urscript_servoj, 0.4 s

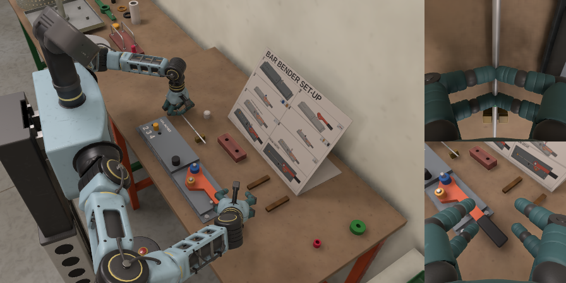R joints 42 105 -66 126 148 -31 11, 407 -263 164, 43 70 -57, 85 -53 0, 47, tips 19 -32 131, 19 31 131, -19 30 131, -19 -31 131. L joints 25 58 -38 110 -120 91 -133, 417 298 10, 0 0 -100, -98 -17 0, 0, tips 19 6 107, 19 -6 107, -19 -6 107, -19 6 107. Torso joints 767. Base. Camera 84 -869 1145, 26 63 -73, 93 -38 0
servoj([0.7389, 1.8322, -1.1433, 2.2057, 2.5858, -0.5374, 0.1901]) # right
rq_move(148) # right
set_thumb([0.019, -0.032, 0.131]) # right
set_index([0.019, 0.031, 0.131]) # right
set_middle([-0.019, 0.030, 0.131]) # right
set_ring([-0.019, -0.031, 0.131]) # right
servoj([0.4296, 1.0187, -0.6713, 1.9168, -2.0961, 1.5845, -2.3288]) # left
rq_move(255) # left
set_thumb([0.019, 0.006, 0.107]) # left
set_index([0.019, -0.006, 0.107]) # left
set_middle([-0.019, -0.006, 0.107]) # left
set_ring([-0.019, 0.006, 0.107]) # left
set_torso([0.767])
set_base([0.000, 0.000, 0.0000])

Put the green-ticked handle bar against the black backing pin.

servoj([0.7397, 1.8330, -1.1448, 2.2058, 2.5875, -0.5375, 0.1878]) # right
set_index([0.019, 0.032, 0.131]) # right
set_ring([-0.019, -0.030, 0.131]) # right
servoj([0.4997, 0.9840, -0.6479, 2.0934, -2.0482, 1.7601, -2.1654]) # left
set_thumb([0.019, -0.005, 0.096]) # left
set_index([0.019, 0.011, 0.089]) # left
set_middle([-0.019, 0.011, 0.089]) # left
set_ring([-0.019, -0.012, 0.089]) # left
